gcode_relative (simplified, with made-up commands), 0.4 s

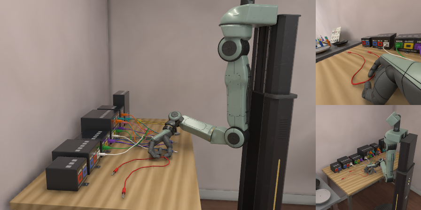R 399 -22 8, -4 69 -72, 99 12 5, 6, tips 22 38 129, 24 74 130, 8 52 85, -13 49 77. Base. Camera 646 1164 525, -18 -96 -20, -98 18 1

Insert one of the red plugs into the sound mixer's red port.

G91 G1 X-0.2 Y-0.2 Z4.5 A0.0 B0.0 C0.0 S8.9
M100 (thumb) -0.9 1.3 0.2
M100 (index) -0.6 -1.0 0.2
M100 (middle) 0.0 0.2 4.3
M100 (ring) 0.0 -0.3 3.8
